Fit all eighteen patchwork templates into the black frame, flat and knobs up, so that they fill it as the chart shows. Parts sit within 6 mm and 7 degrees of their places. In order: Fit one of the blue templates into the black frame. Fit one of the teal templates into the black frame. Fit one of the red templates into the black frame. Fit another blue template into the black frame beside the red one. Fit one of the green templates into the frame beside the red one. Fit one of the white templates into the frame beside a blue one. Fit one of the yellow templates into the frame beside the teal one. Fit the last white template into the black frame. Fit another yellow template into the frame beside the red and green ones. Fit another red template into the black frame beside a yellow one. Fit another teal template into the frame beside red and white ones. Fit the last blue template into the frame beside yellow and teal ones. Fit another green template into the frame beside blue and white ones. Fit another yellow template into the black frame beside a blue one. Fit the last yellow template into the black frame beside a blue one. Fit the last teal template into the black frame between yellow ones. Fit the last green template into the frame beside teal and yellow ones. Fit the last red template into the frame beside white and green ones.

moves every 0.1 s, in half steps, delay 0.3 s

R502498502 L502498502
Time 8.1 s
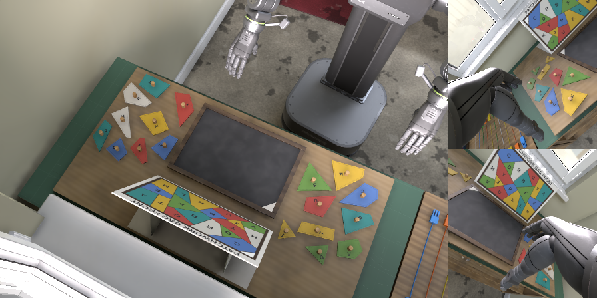C567 R509753425500600500445500416081t513490603i518589604m503590605r489590602l476588586e504711519 L614742361500600500555500584080t513510603i518411604m503410605r489410602l476412586e697679405

hold
Li501500500r500509501l500502501
Lm501500500r500536496l502520506
Li502500500m502500500r502554473l505545497
Lr502543457l506551473
Lr502520462l503532461
Lr501503481l501510471
Ll500500486
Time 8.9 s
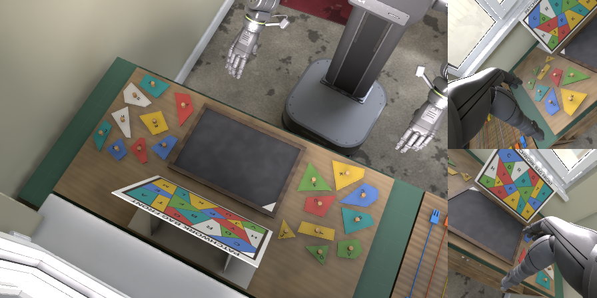C567 R509753425500600500445500416081t513490603i518589604m503590605r489590602l476588586e504711519 L614741361500600500555500584080t513510603i519411604m505410605r490458587l480447589e697679405

Lr500499496
hold
Ri501500500r500491501l500498501
Rm501500500r500464495l502480506
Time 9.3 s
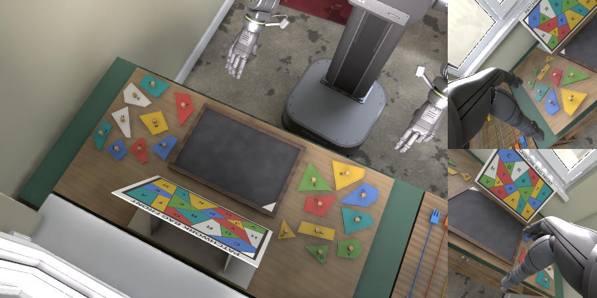C567 R509753425500600500445500416081t513490603i518589604m503590605r489590602l476588586e504711519 L614741361500600500555500584080t513511603i520411604m505410605r492467558l482468552e697679405

Ri502500500m502500500r502447473l505455497
Rr502457456l506449473
Rl503468461
Rl502490471
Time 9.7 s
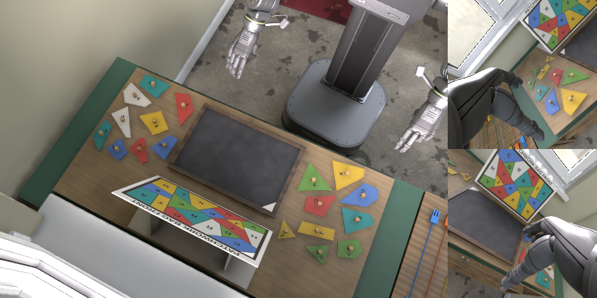C567 R509753425500600500445500416081t513490603i519589604m504590605r489565601l477575591e504711519 L614741361500600500555500584080t513511603i520411604m505410605r492466556l482468550e697679405

Rl500500486
Rr500501496l501501495
B502498501
B508492502
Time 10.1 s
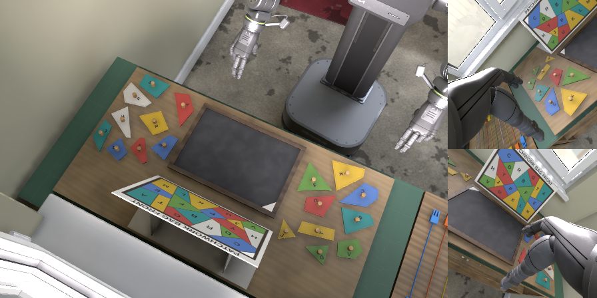C567 R509753425500600500445500416081t513489603i520589604m505590605r491533560l482532555e504711519 L614741361500600500555500584080t513511603i520411604m505410605r492466556l482468550e697679405

B517484504
Rr500500499 B525476507
B532470509
B538464511
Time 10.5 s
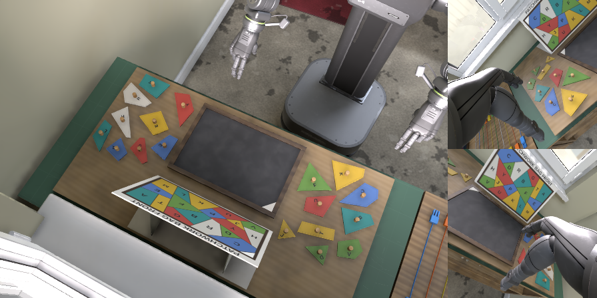C567 R508752425500600500445500416081t513489603i520589604m505590605r491534556l482533550e502711518 L614741361500600500554500584080t513511603i520411604m505410605r492466556l482468550e695679405

B543460512
B546457513
B548455513
B548455513
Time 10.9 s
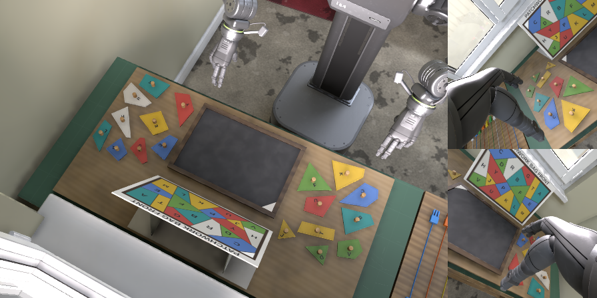C567 R489753416500600500448500415081t513489603i520589604m505590605r491534556l482533550e477711508 L596742355500600500552500586080t513511603i520411604m505410605r492466556l482468550e674679401

B546457512
B542460511
B538464510
R506496503 B532470509
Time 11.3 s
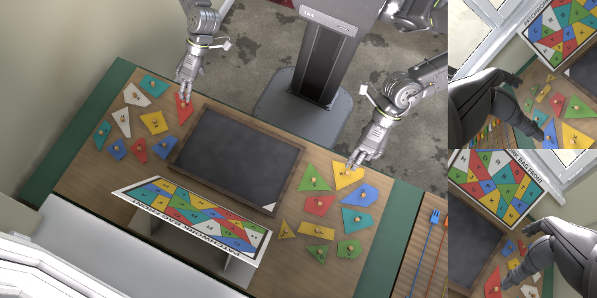C567 R467753405500600500451500413081t513489603i520589604m505590605r491534556l482533550e456711498 L577742348500600500549500587080t513511603i520411604m505410605r492466556l482468550e656679397

B525476507
B517484505
B509492503
hold
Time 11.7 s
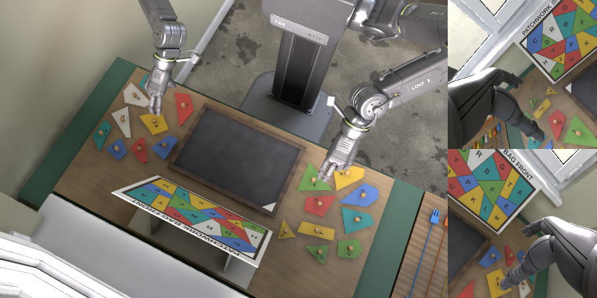C567 R446753393501600500454500411081t513489603i520589604m505590605r491534556l482533550e430711485 L558742340500600500546500589080t513511603i520411604m505410605r492466556l482468550e635679392

hold
hold
hold
hold
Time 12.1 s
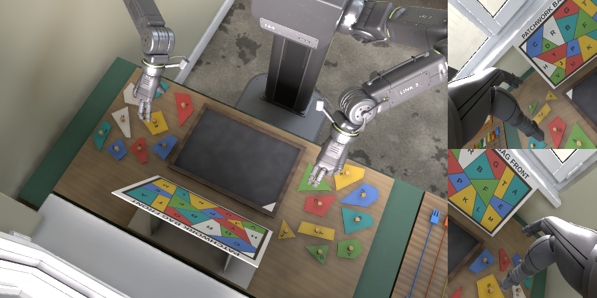C567 R443753391500600500455500411081t513489603i520589604m505590605r491534556l482533550e428711484 L555741338500600500545500589080t513511603i520411604m505410605r492466556l482468550e633679392

hold
hold
hold
L504498500
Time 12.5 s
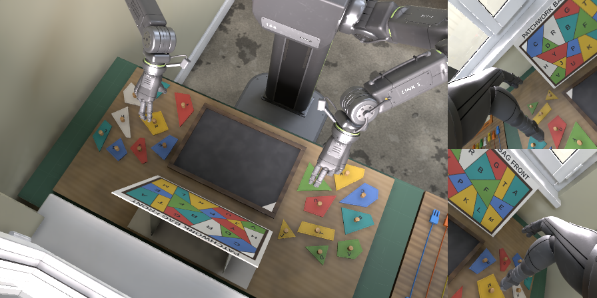C567 R443753390500600500455500411081t513489603i520589604m505590605r491534556l482533550e428711483 L555742338500600500545500589080t513511603i520411604m505410605r492466556l482468550e632679391

L510496497498498500500
L525490490496496500500
L544482482492494501500e524498520
L565474476490490501500e535498530
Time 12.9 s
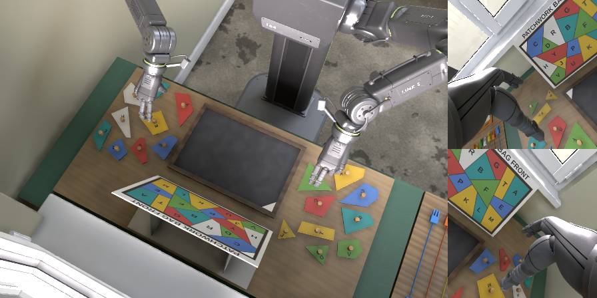C567 R443753391500600500455500411081t513489603i520589604m505590605r491534556l482533550e428711483 L555741338500600500545500589080t513511603i520411604m505410605r492466556l482468550e632679391

L583468472488488503500e544500541
L599466470486486503500e554508546
L612468469485484505500e563518552
L621472472485482505500e569528555
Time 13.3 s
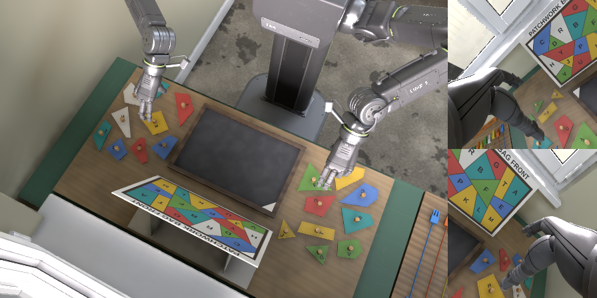C567 R443753391500600500455500411081t513489603i520589604m505590605r491534556l482533550e428711483 L563738335499600496541504591080t513511603i520411604m505410605r492466556l482468550e638680396

L627480478485482507500e573538557
L624490484487486509500e573550557
L616504489487488511500e571564553
L599518494489492511500e564578543
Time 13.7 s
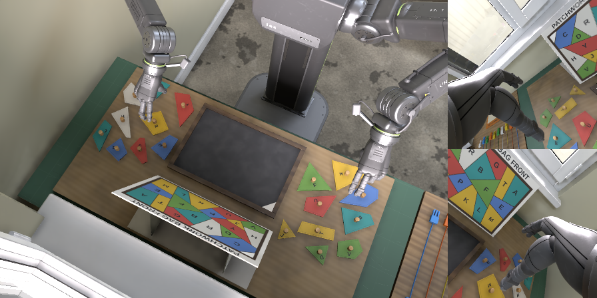C567 R443753391500600500455500411081t513489603i520589604m505590605r491534556l482533550e428711483 L581733329497599488533513594080t513511603i520411604m505410605r492466556l482468550e650684405

L577534496491498511500e557588532
L559554498495502510500e546594519
L546578503501502506500e537592512
L537604508508502501500e528584505
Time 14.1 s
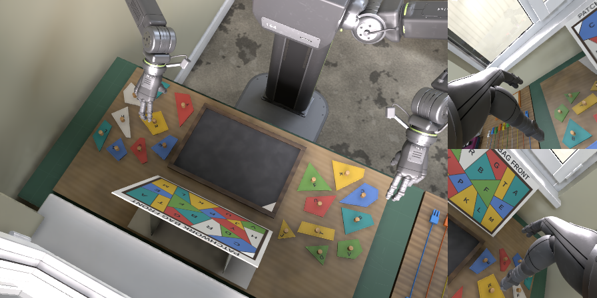C567 R443753391500600500455500411081t513489603i520589604m505590605r491534556l482533550e428711483 L599734326491598480526522594080t513511603i520411604m505410605r492466556l482468550e662696413

L531620515513502495500e518572500
L520626520515504493500e513570495
L510622525515506491500e509566493
L497616528515508491500e503560486
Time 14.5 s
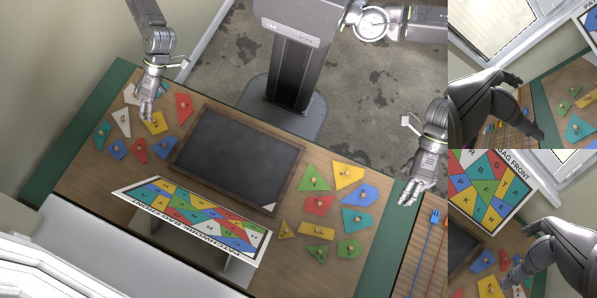C567 R443753390500600500455500411081t513489603i520589604m505590605r491534556l482533550e428711483 L607748326487597481526522594080t513511603i520411604m505410605r492466556l482468550e667710415

L489610529513510489500e500550484
L483600530513512489500e498542482
L479590530511514491500e496536481
Re500500498 L479576530509514491500e494532483
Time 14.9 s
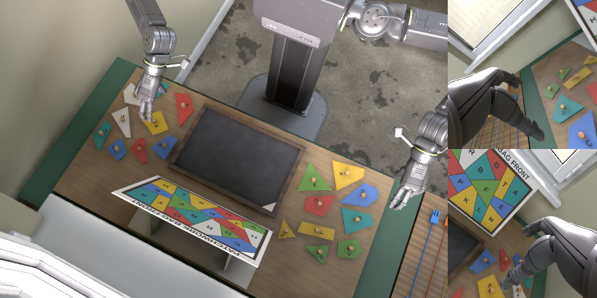C567 R443753390500600500455500411081t513489603i520589604m505590605r491534556l482533550e428711483 L609768330490599490530513595080t513511603i520411604m505410605r492466556l482468550e668720414

L479566528509514491500e494526481
Re500498498 L482554524507512493500e493522485
L484544521505510494500e493514487
L488532517503508494500e493510489
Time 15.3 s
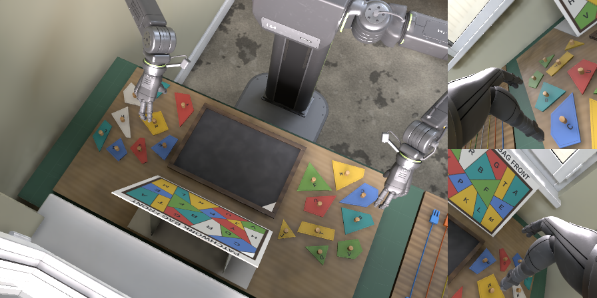C567 R443753390500600500455500411081t513489603i520589604m505590605r491534556l482533550e428711483 L606783335496600496538505592080t513511603i520411604m505410605r492466556l482468550e668725411

L493522513502506496500e495506491
L495512510e495506493
Le498502496
hold
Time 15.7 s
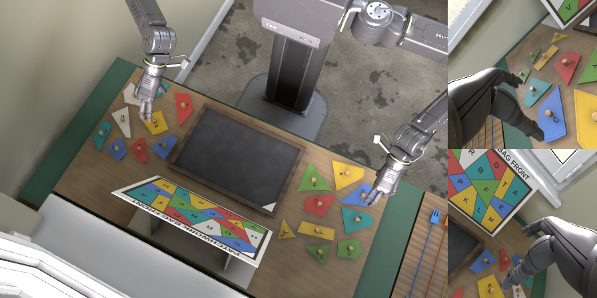C567 R443753390500600500455500411081t513489603i520589604m505590605r491534556l482533550e428711483 L604791338499600499543501590080t513511603i520411604m505410605r492466556l482468550e667728410

hold
hold
hold
hold
L500498504
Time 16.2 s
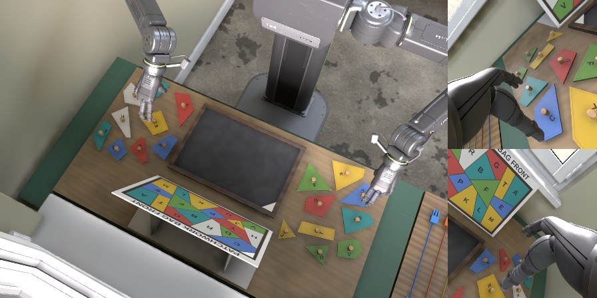C567 R443753391500600500455500411081t513489603i520589604m505590605r491534556l482533550e428711483 L603792339500600500544500590080t513511603i520411604m505410605r492466556l482468550e667728409

hold
hold
L502498502
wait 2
L500498502
R502500502500500498500
R510504505499502490500
R521512508499508474500
R537518512496514457500
R553518513496520437500e496514520
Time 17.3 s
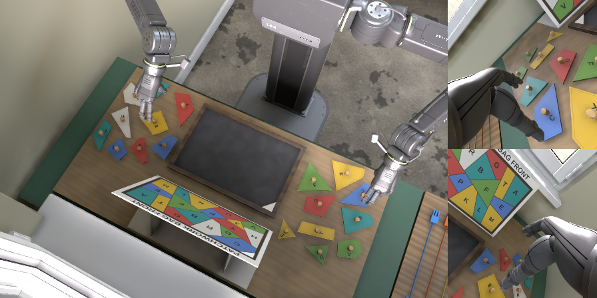C567 R444753391502600500454501411081t513489603i520589604m505590605r491534556l482533550e428711483 L603792339500600500544500590080t513511603i520411604m505410605r492466556l482468550e667728410

R567514517496528419500e495518528
R577506518498536401500e497516532
R581492518501546386500e496524540
R575472513505558368500e498526544
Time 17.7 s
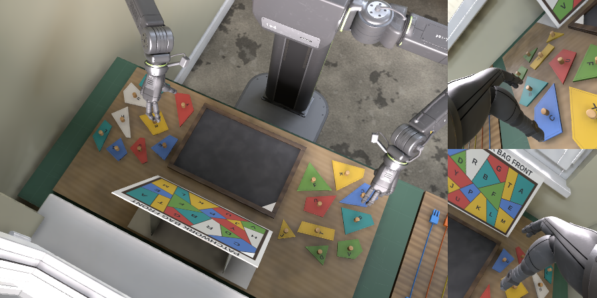C567 R451756392526596497449511415081t513489603i520589604m505590605r491534556l482533550e427713485 L603792339500600500544500590080t513511603i520411604m505410605r492466556l482468550e667728410

R562452508508570354500e499530550
R536432500516582341500e500532556
R501420492521590329500e504532561
R459418488528598320500
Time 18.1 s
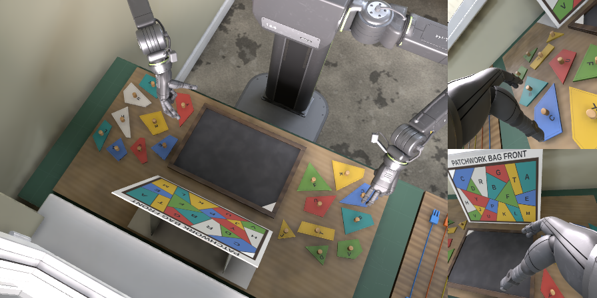C567 R466753393577560482447547430081t513489603i520589604m505590605r491534556l482533550e427716491 L603792339500600500544500590080t513511603i520411604m505410605r492466556l482468550e667728410

R413430487535604312500
R372456495541608307500
R340492510544608301500
R324534533546610302500
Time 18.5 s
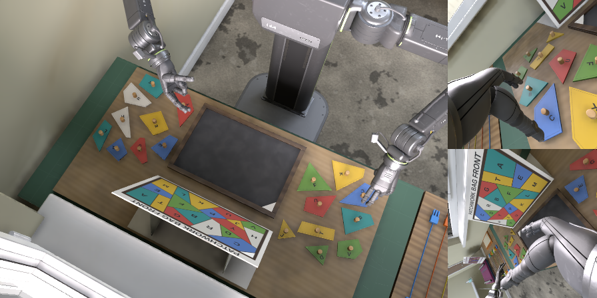C567 R464736390569473433497592460081t513489603i520589604m505590605r491534556l482533550e427723504 L603792339500600500544500590080t513511603i520411604m505410605r492466556l482468550e667728410

R324576557546610302500
R339610583545610308500
R369636604543608313500
R406650621542606323500
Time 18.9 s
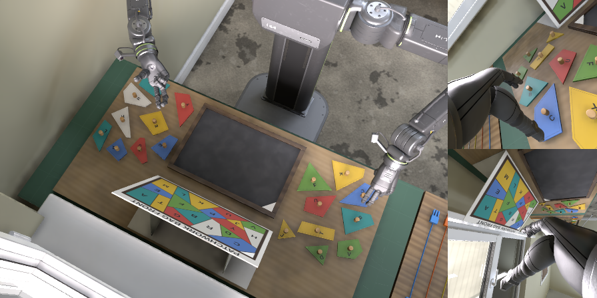C567 R437736391485462409562568462081t513489603i520589604m505590605r491534556l482533550e430726513 L603792339500600500544500590080t513511603i520411604m505410605r492466556l482468550e667728410

R445652631540602335500e533504557
R481644635539596349500e533506555
R511628630538588363500
R534606620534578377500
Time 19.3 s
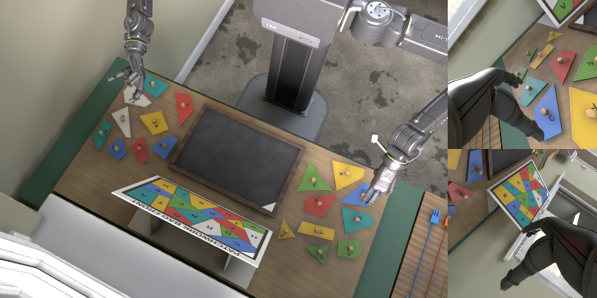C567 R413764412430544444561498421081t513489603i520589604m505590605r491534556l482533550e436728526 L603792339500600500544500590080t513511603i520411604m505410605r492466556l482468550e667728410

R546586605531570394500
R549562589527558412500
R547544571523548430500
R539528552519534448500
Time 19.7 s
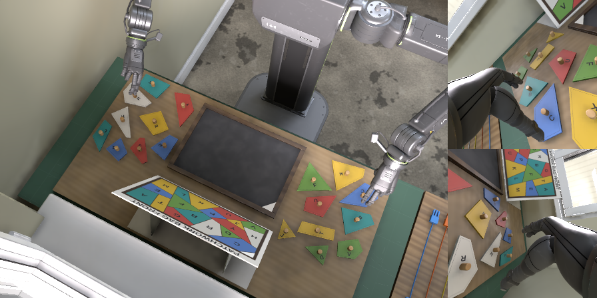C567 R416783431460589480517486402081t513489603i520589604m505590605r491534556l482533550e440728533 L603792339500600500544500590080t513511603i520411604m505410605r492466556l482468550e667728409

R527516533513522465500
R514508517
R507504509503506492500
hold
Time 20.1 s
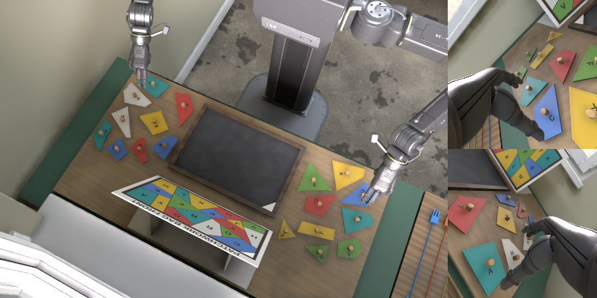C567 R425791443496600499486498401081t513489603i520589604m505590605r491534556l482533550e443728537 L603792339500600500544500590080t513511603i520411604m505410605r492466556l482468550e667728409

hold
hold
hold
hold
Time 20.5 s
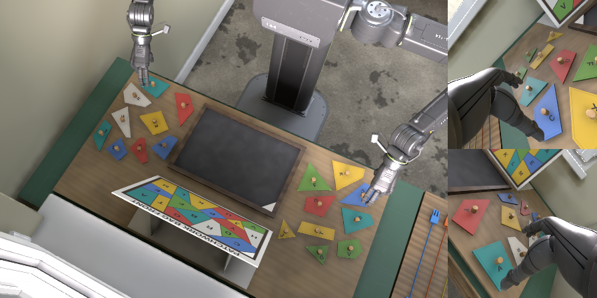C567 R426792444500600500483500401081t513489603i520589604m505590605r491534556l482533550e443727537 L603792339500600500544500590080t513511603i520411604m505410605r492466556l482468550e667728409

R500498502
hold
hold
R502498502
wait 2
R500506502500490500500t500505501i500492501m500495500 L500510502t500495501i500508501m500505500
R500514502500476500500t500510501i500487501m500489500 L500526502t500490501i500513501m500511500
R502532502500450500500t500512501i500487500m500488500 L500550502t500488501i500513500m500512500
R502546502500428500500t500513500i500489500m500488500 L500566502t500487500i500511500m500512500
R500556500500414500500t500512500i500488500m500488500 L500566502t500488500i500512500m500512500
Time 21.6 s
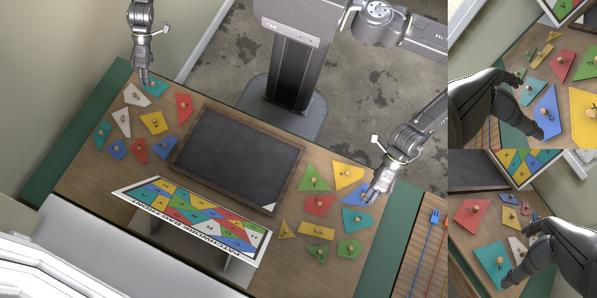C567 R426792444500600500486500401080t513492604i520584605m505587605r491534556l482533550e443727538 L603793339500600500544500590080t513508604i520416605m505413605r492466556l482468550e667728409

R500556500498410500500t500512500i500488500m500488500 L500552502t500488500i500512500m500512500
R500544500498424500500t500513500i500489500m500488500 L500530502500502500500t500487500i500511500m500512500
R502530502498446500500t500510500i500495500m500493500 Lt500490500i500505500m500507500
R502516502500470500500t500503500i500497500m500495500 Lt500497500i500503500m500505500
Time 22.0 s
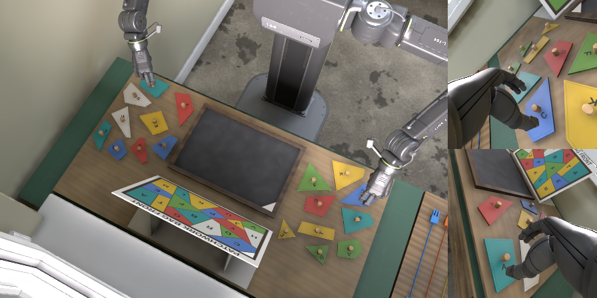C567 R427801445500600501532501405045t513510605i520566605m505569605r491534556l482533550e438728530 L603804339500600500544500590045t513490605i520434605m505431605r492466556l482468550e665729405

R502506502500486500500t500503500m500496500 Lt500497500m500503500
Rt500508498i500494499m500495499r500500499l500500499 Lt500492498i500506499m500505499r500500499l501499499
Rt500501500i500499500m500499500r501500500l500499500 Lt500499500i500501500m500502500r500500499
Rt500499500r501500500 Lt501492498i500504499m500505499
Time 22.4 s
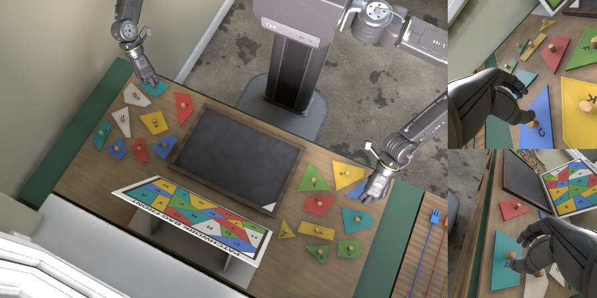C567 R427805445500600500554500416030t513518605i520560605m505560605r491534556l482533550e435729525 L603805339500600500545500589029t513482605i520440605m505440605r492466556l482468550e665729405

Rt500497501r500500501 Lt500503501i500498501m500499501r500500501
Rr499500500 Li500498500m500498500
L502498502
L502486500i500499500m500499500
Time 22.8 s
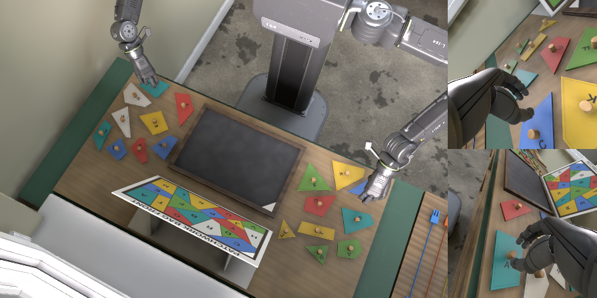C567 R427805445500600500554500416026t513520604i520558605m505559605r492534556l482532550e435729525 L603805339500600500545500589019t513476604i520444605m505444605r492466555l483467550e665729405

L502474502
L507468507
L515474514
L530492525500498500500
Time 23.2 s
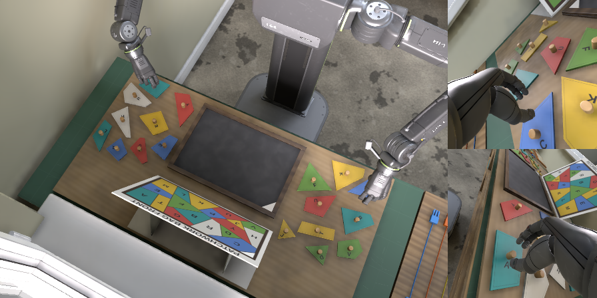C567 R427805445500600500554500416027t513519605i520558605m505559605r491534556l482532550e435729525 L603804339500600500545500589026t513480605i520441605m505441605r492466556l483467550e665729405

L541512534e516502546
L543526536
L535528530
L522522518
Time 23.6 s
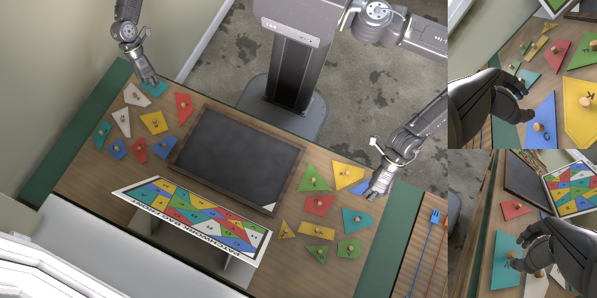C567 R427805445500600500554500416027t513519605i520558605m505559605r491534556l482532550e435729525 L607802342500600500544500590026t513480605i520441605m505441605r492466556l483467550e667728411

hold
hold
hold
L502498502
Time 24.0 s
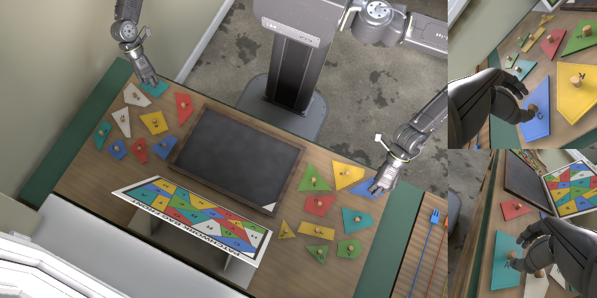C567 R427805445500600500554500416027t513519605i520558605m505559605r491534556l482532550e435729524 L611805346500600500544500590026t513480605i520441605m505441605r492466556l483467550e669728415

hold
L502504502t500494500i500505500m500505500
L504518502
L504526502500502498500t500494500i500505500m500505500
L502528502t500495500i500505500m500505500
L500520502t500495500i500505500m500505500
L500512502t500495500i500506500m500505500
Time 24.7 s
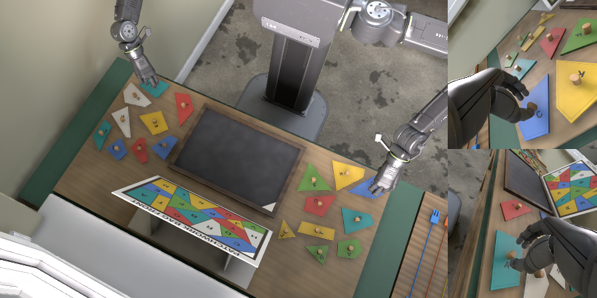C567 R427805445500600500554500416027t513519605i520558605m505559605r491534556l482532550e435729524 L612807346500600500544500590017t513476605i520445605m505445605r492466556l483467550e669728414

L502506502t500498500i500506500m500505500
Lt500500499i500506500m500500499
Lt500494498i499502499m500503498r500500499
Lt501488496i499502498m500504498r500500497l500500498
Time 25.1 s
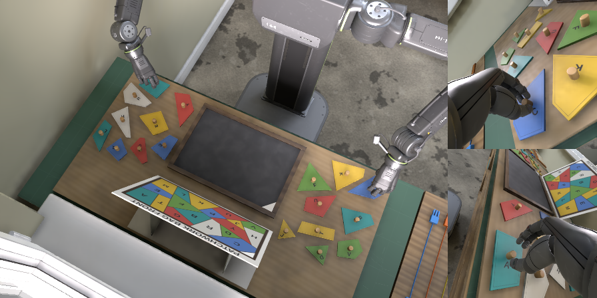C567 R427805445500600500554500416027t513519605i520558605m505559605r491534556l482532550e435729524 L612810346501600500545499589008t513472605i520451606m505450606r492466556l483467550e668729412

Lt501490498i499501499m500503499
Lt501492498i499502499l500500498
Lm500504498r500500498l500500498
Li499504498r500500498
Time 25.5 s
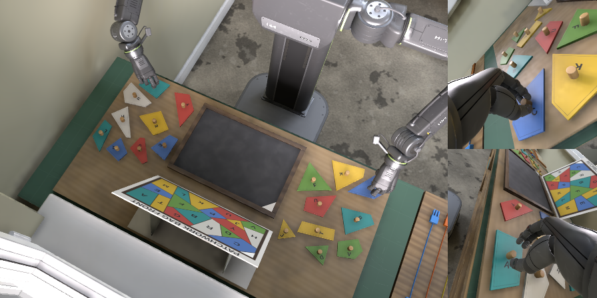C567 R427805445500600500554500416027t513519605i520558605m505559605r491534556l482532550e435729524 L612811346501600500545499589007t513471604i520452605m505450605r492466554l482467548e668729412

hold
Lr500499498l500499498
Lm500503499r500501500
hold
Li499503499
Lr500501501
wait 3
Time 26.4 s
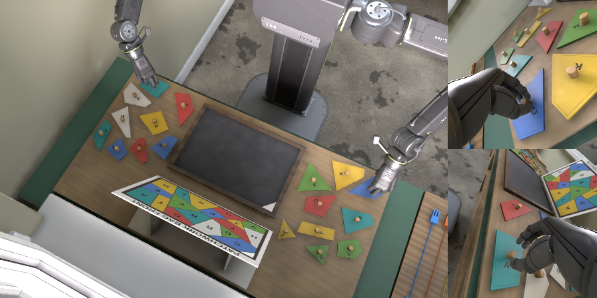C567 R427805445500600500554500416027t513519605i520558605m505559605r491534556l482532550e435729524 L612811346501600500545499589007t513470605i520452605m506450605r492468552l482466545e668729412

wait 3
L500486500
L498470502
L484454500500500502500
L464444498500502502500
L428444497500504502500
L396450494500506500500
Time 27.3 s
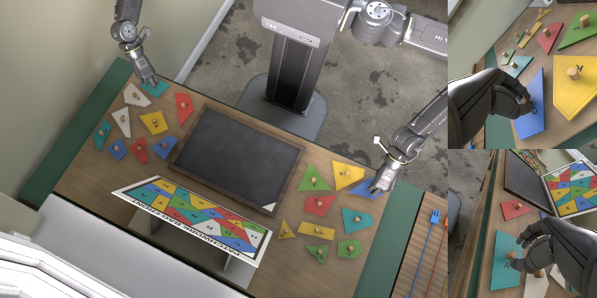C567 R427805445500600500554500416027t513519605i520558605m505559605r491534556l482532550e435729524 L612808346501600500545499589007t513470605i520451605m506450605r492468552l482466545e669728414

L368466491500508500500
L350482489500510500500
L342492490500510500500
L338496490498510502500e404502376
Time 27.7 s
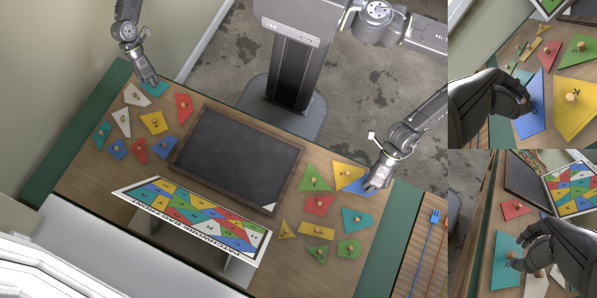C567 R427805445500600500554500416027t513519605i520558605m505559605r491534556l482532550e435729524 L602800345500600500546500589007t513470605i520451605m506450605r492468552l482466545e667728410

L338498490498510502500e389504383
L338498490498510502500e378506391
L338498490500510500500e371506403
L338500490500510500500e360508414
